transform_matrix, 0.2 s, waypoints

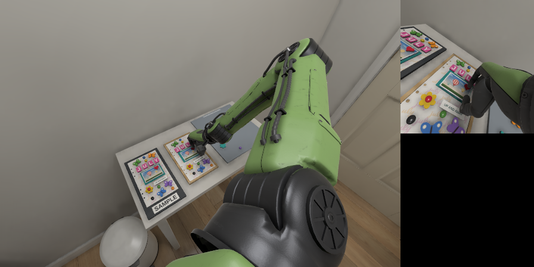R 395 -399 14, 1 8 -100, 97 -24 -1, 11, tips 17 28 106, 18 66 108, 6 43 74, -10 40 66. Base. Head -51 48. Camera 99 -62 629, 42 -52 -75, -78 -63 0
matrix: 0.237 0.971 0.008 0.395 0.968 -0.237 0.078 -0.399 0.078 -0.011 -0.997 0.014; gripper: 0.011; thumb: 0.017 0.028 0.106; index: 0.018 0.066 0.108; middle: 0.006 0.043 0.074; ring: -0.010 0.040 0.066
base: 0.000 0.000 0.000
head: -0.893 0.841

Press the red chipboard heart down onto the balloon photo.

matrix: 0.234 0.972 -0.004 0.395 0.969 -0.233 0.086 -0.398 0.083 -0.024 -0.996 0.013; ring: -0.010 0.041 0.065
head: -0.891 0.841
